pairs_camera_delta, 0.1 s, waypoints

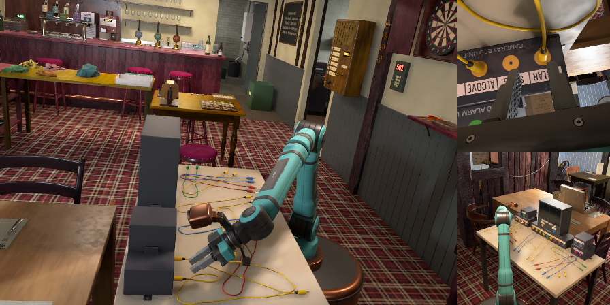R -103 333 1157, -83 56 0, 23 34 -91, 31. Camera 767, 12 -94 -32

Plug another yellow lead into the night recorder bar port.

position x=+28 y=-21 z=+47 rotation rx=+3.6 ry=-13.4 rz=-10.2
